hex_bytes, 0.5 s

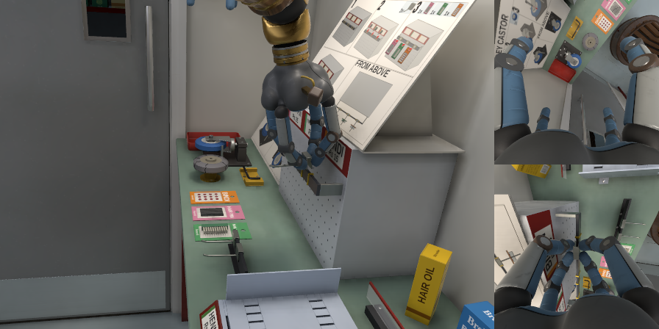R 128 269 723, 26 97 4, -80 18 58, 17, tips 0 -19 177, 19 0 177, 1 18 177, -18 0 177. L -39 15 1190, 0 100 0, -1 0 -100, 195, tips 0 110 179, 110 0 179, 0 -110 179, -110 0 179. Base. Camera 492, 2 37 93, 100 -6 0

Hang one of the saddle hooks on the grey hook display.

7FC80B86B7F88007E3EC48007F380B82D80A81F80381D80E7E880C80D800800800800800800000800800800800800800800800800800800800800800800
